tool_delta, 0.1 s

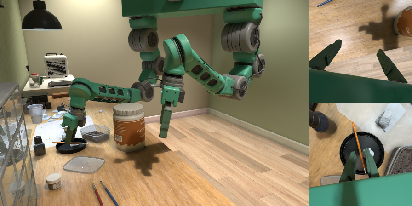R -373 406 901, -31 95 5, 14 0 99, 24. L 24 261 688, -18 98 2, 3 -2 100, 104. Base. Camera 1284, 0 26 97, 100 2 0

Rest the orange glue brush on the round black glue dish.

R504500472 L500500500 B500500500
